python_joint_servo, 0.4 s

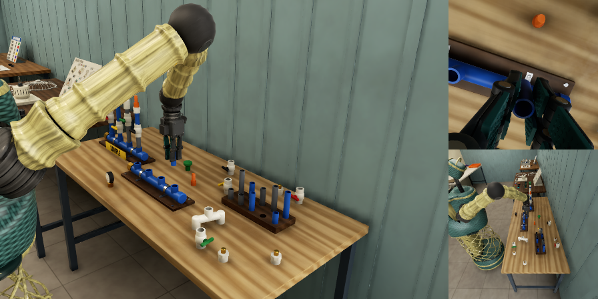R joints 129 25 41 109 -60 -55 65, 702 -97 159, 0 -1 -100, -12 -99 1, 16. Torso joints 539. Base. Camera -257 -1084 720, 74 57 -36, 62 -78 3
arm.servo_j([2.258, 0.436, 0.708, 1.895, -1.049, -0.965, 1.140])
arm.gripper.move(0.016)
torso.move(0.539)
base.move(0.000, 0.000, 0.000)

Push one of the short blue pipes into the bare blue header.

arm.servo_j([2.220, 0.286, 0.766, 1.861, -1.015, -0.917, 1.288])
arm.gripper.move(0.000)
